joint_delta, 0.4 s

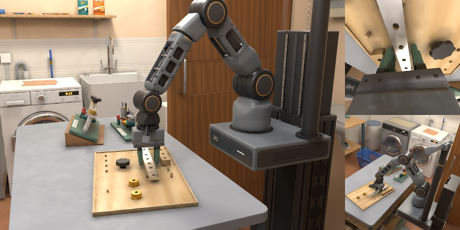R joints -7 34 113 0 33 -73, 477 51 31, 0 0 -100, 98 -18 0, 40. Torso joints 537. Base. Camera 804 1060 439, -36 -90 -24, -93 38 0

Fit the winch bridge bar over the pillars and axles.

R500501499500500500460 B500500500
